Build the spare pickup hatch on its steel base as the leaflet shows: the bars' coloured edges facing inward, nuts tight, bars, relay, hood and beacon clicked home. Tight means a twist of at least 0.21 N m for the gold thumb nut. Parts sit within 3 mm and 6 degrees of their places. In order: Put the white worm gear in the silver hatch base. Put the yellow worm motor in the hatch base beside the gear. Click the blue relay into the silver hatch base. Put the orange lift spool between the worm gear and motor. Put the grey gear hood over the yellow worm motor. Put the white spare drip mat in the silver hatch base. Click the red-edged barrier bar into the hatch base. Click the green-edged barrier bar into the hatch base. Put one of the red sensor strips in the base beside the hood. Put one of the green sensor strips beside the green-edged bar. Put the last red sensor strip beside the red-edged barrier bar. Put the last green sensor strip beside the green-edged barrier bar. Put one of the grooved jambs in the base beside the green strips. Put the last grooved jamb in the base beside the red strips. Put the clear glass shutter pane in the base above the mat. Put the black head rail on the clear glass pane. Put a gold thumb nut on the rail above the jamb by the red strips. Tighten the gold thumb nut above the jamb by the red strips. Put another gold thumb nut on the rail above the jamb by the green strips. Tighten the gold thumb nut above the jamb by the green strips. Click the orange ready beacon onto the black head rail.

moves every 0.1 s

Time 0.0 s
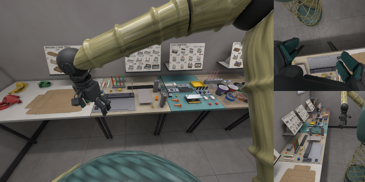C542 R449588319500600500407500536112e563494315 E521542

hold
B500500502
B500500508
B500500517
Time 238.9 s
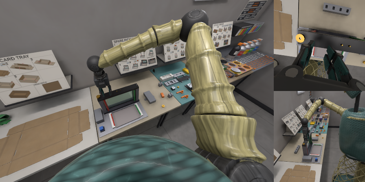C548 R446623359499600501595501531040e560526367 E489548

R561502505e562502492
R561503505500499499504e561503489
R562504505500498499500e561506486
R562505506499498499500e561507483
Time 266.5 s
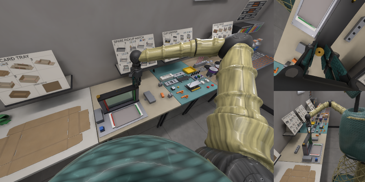C548 R497630390500600499443501582024e609544359 E489548

R500499500500551499500
R500499500500551499500
R500499500500551499500e499494499
R500499500500551499500
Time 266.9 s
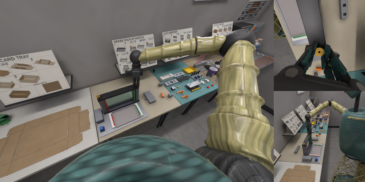C548 R497630390500600499517501599024e608541359 E489548

R500499500500551500500
R500499500500551500500
R500499500500551499500e498493499
R500499500500551499500
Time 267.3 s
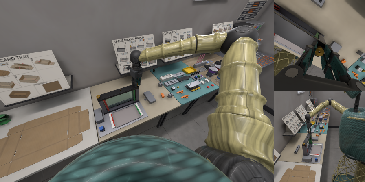C548 R497630390500600499576501566024e607538358 E489548

R500499500500551499500
R500499500500551499500
R500499500500551499500e496491499
R500499500500551499500
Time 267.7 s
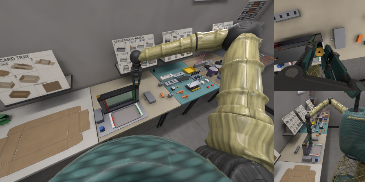C548 R497630390500600499599500483024e606534358 E489548

R500499500500551499500
R500499500500551499500e494489498
R500500500500551499500
R500500500500551499500
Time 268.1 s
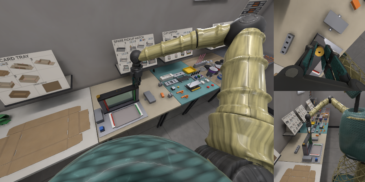C548 R497630390499600499558500419024e604529357 E489548

R500500500500551499500e492488499
R500500500500550498500
R500500500499536499500
hold
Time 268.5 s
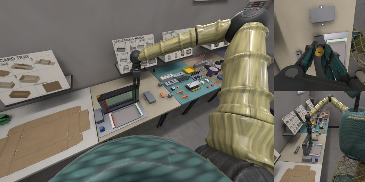C548 R497630390500600500503500400024e601524356 E489548

R500500500500503500490
hold
hold
hold
hold
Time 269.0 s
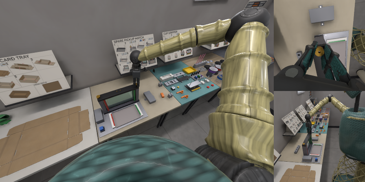C548 R497630390500600500500500400023e601524356 E489548

R500500500500478500515
R500499500500456500500e506513503
R500500500500450500500
R500501500500450500500
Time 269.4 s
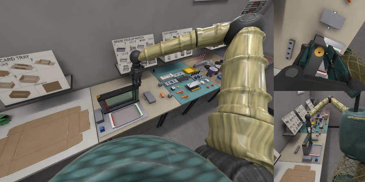C548 R497631390500600499558499419039e603528357 E489548

R499500500500449500500
R499499499500449500500e505513502
R499500499500450500500
R500500500500450500500
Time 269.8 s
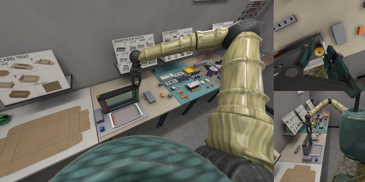C548 R497630390500600500599500483039e605532357 E489548

R500500500500450500500
R499500499500450501500
R499499499500450501500e507512501
R500500500500450500500
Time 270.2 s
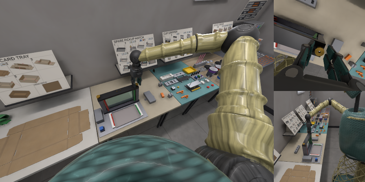C548 R497630390500600500587500548039e607536358 E489548

R500501500500449500500
R499500500500449500500
R499499499500450500500e504509501
R499499500500449500500
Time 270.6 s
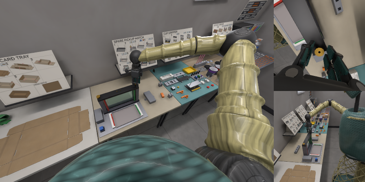C548 R497630390500600500519500598039e608540359 E489548

R500500500500449500500
R500500500500450500500
R500500499500450500500e504510501
R500500500500449500500
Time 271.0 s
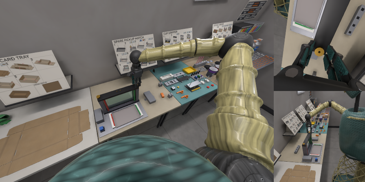C548 R497630390500600500445500583039e609544359 E489548

R500500500500449500500
R499500500500450500500
R499500499500450500500
R499500499500450500500e502509501
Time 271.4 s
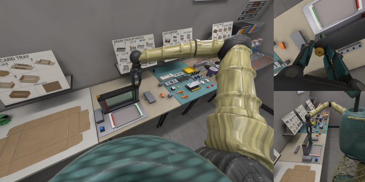C548 R497631390500600500402500521039e610546359 E489548

R499500500500450500500
R500500500500449500500
R500500500500449500500
R499499500500459500500
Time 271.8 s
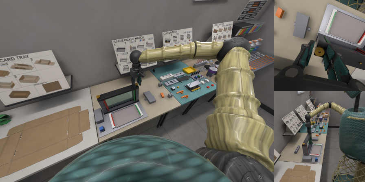C548 R497631390500600499415500448039e610549360 E489548

R499499500500480500500
hold
hold
R500500499500500500500
hold
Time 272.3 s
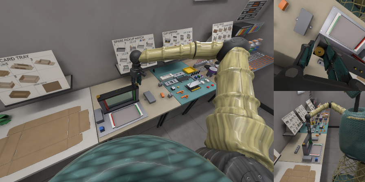C548 R497630390500600499421500439039e610549360 E489548

R500500500500510500477e501503500
R500500500500530500500
R500500500500546500500
R500499500500551500500
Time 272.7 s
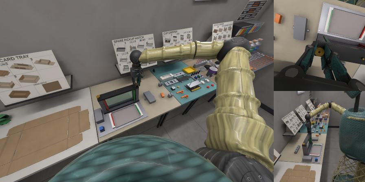C548 R497630390500600499403500475023e610548359 E489548

R500499500500551500500e498497500
R500499500500551500500
R500499500500552500490
R500499500500551499500
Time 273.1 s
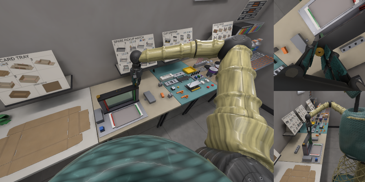C548 R497631390500600500414500551023e610546359 E489548

R500499500500551499500
R500499500499551500500e497496500
R500499500499551500500
R500499500500551499500
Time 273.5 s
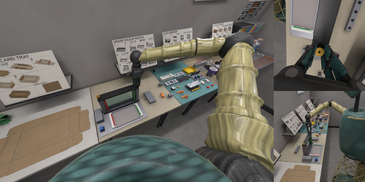C548 R497631390499600500475500597023e609543359 E489548

R500499500500551499500
R500499500500551500500e498495499
R500499500500551500500
R500499500499551500500
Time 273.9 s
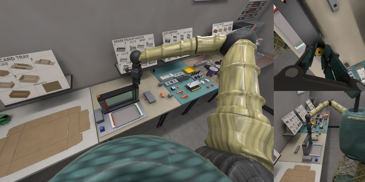C548 R497630390500600500550500586023e608539358 E489548

R500499500499552500500
R500499500500551499500e498492499
R500499500500550499500
R500499500500551499500
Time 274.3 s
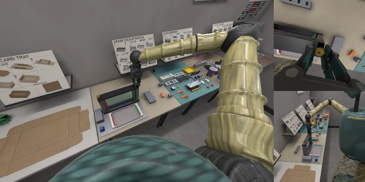C548 R497631390500600500597500525023e606536358 E489548

R500499500500551499500
R500499500500551499500e496491499
R500499500500551499500
R500499500500552499500
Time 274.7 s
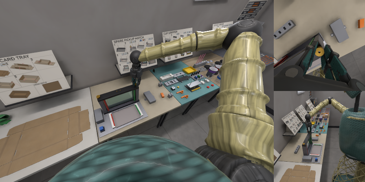C548 R497631390500600500586500450023e605532357 E489548

R500499500499551499500
R500500500499551499500e494489498
R500500500500551499500
R500500500500546499500
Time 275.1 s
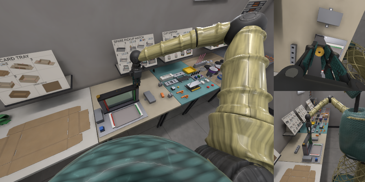C548 R497630390500600500525500403023e602526356 E489548

R500500500499527499500
R500500500499509499500
hold
hold
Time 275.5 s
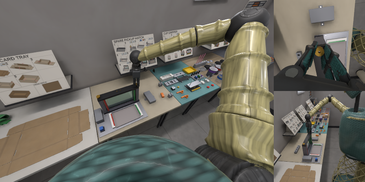C548 R497630390500600499501499400023e601524356 E489548

R500499499500478500516e505509502
R500499499500456500500
R500500500499448500500
R500501500500448500500
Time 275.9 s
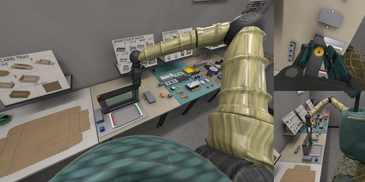C548 R497630390500600499551499414039e603528357 E489548

R499500500500449500500
R499499499500449500500e506513502
R500500499500448500500
R500500500500448501500
